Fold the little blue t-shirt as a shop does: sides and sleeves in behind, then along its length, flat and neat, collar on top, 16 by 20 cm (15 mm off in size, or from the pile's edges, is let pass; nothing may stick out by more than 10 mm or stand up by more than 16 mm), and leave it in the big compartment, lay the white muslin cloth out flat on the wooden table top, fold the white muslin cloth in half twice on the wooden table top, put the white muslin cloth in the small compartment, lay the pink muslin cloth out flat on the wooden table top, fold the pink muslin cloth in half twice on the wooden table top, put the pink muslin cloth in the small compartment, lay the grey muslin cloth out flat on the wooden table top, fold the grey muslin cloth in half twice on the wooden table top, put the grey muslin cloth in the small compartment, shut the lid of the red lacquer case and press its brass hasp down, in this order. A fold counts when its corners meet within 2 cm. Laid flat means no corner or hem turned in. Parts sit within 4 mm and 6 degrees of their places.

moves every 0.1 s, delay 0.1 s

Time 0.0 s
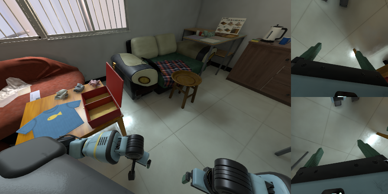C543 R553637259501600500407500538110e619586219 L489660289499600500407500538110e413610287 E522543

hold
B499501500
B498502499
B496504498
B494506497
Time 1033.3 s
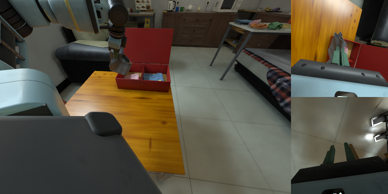C545 R584638212498600505409501458030e592574132 L460557387472589535508466594003e408506332 E550545

L507500518501500500500
L507501518
L507501518501500500500
L507501518502500500500e513501506
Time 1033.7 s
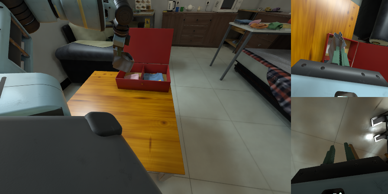C545 R584638212498600505409501458030e592574132 L463557395471589536508465593003e415504334 E550545

L507501518
L507502519
L508502519501500500500
L507503519
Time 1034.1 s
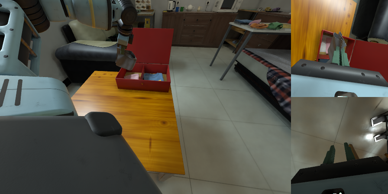C545 R584638212498600505409501458030e592574132 L466558403471588537508463593003e422504336 E550545

L506503518501500500500
L506503518502500500500
L506503518
L506503518
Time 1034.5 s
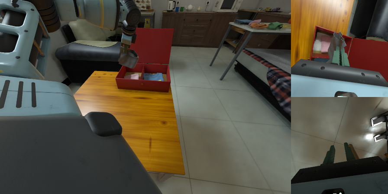C545 R584638212498600505409501458030e592574132 L469559411471587539508462592003e429504338 E550545

L505503518501500500500
L504504518
L504504517502500500500
L504504516
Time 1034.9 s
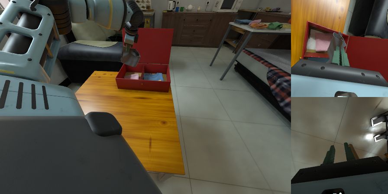C545 R584638212498600505409501458030e592574132 L471561419471587540507461592003e436506340 E550545

L503504517
L503506517501501500500
L503508517
L502510517502500499500
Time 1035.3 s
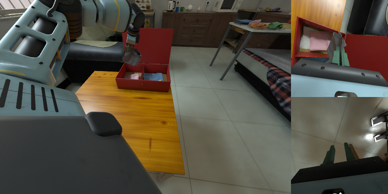C545 R584638212498600505409501458030e592574132 L473563426471586541508459591003e443510342 E550545

L502512516
L502514515
L502514514501501499500
L501515512
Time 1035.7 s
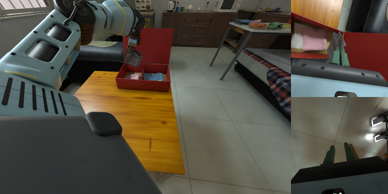C545 R584638212498600505409501458030e592574132 L473569433472586543508458590003e449516344 E550545

L501516510501500499500
L501517507501500499500
L501517505501501499500
L500517504500501498500
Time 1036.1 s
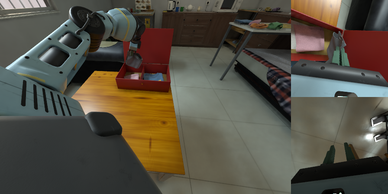C545 R584638212498600505409501458030e592574132 L474576437474586544507456590003e452522345 E550545

L500516503
L500513502500501499500
L500508501500501499500
hold
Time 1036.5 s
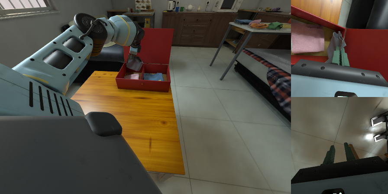C545 R584638212498600505409501458030e592574132 L474582438476586545508456589003e452525346 E550545

L500501500
hold
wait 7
L500502500
L500504500500500499500
